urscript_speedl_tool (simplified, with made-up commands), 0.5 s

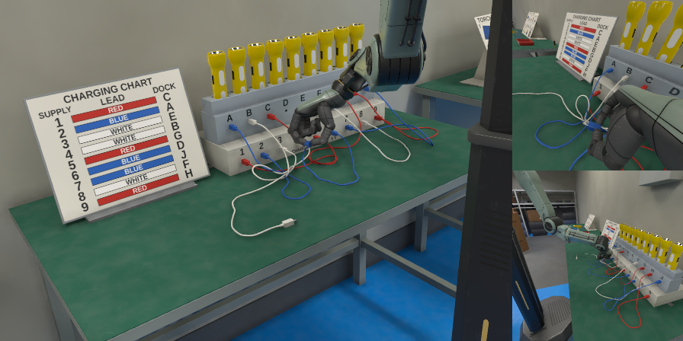R 104 517 1319, -18 90 -39, -90 1 44, 1, tips 22 41 129, 25 68 131, 8 54 76, -13 52 67. Base. Camera 599, -3 40 92, 100 7 0

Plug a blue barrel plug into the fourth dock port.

speedl(in_tool([-0.065, 0.038, -0.058, -0.60, 0.01, 1.29]), a=5)
rq_move(255)
set_thumb([0.000, 0.000, 0.000])
set_index([0.000, 0.000, 0.000])
set_middle([0.000, 0.000, 0.000])
set_ring([0.000, 0.000, 0.000])
set_base([0.000, 0.000, 0.000])
